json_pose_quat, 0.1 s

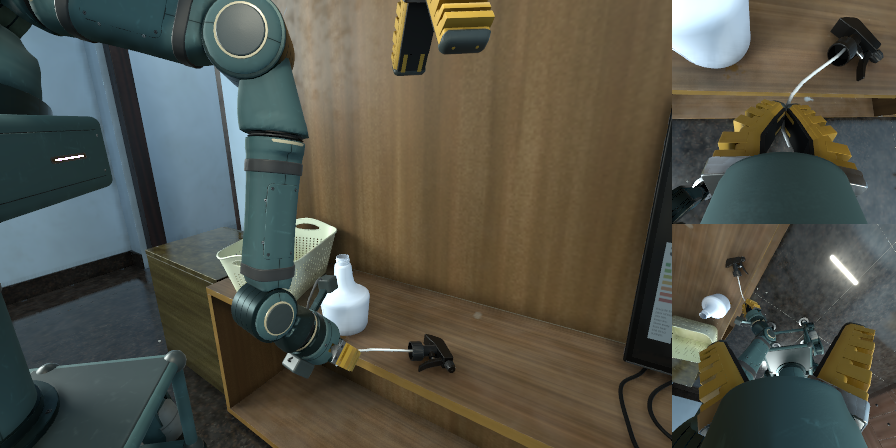R 579 -41 452, 0 0 -100, 0 -100 0, 87. L 504 142 29, 57 39 -73, 60 -80 4, 0. Camera 462 -367 411, 8 96 -28, 99 -10 -6
{"right": {"position": [0.579, -0.041, 0.452], "rotation": [0.000, -1.000, 0.000, 0.000], "gripper": 0.087}, "left": {"position": [0.504, 0.142, 0.029], "rotation": [0.100, -0.879, -0.302, -0.356], "gripper": 0.000}}

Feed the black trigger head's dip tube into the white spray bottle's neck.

{"left": {"position": [0.503, 0.142, 0.029], "rotation": [0.102, -0.880, -0.301, -0.353], "gripper": 0.024}}
